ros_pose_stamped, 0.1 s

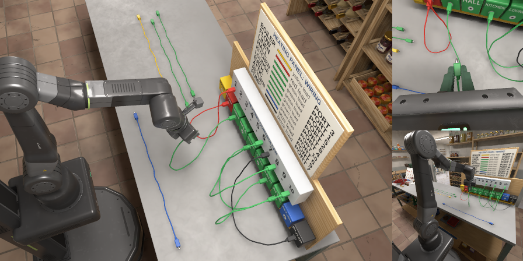R 564 -67 201, 38 13 -92, 30 -95 -1, 13. Base. Camera 377 -622 1178, 18 49 -85, 94 -35 0
pose: {position: {x: 0.5643, y: -0.0673, z: 0.2013}, orientation: {x: -0.968, y: -0.147, z: -0.202, w: 0.035}}
gripper: {position: 0.0128}
base: {forward: 0.0000, left: 0.0000, turn_left: 0.000}

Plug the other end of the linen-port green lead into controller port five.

pose: {position: {x: 0.6091, y: -0.1047, z: 0.2250}, orientation: {x: -0.976, y: -0.070, z: -0.207, w: 0.015}}
gripper: {position: 0.0000}
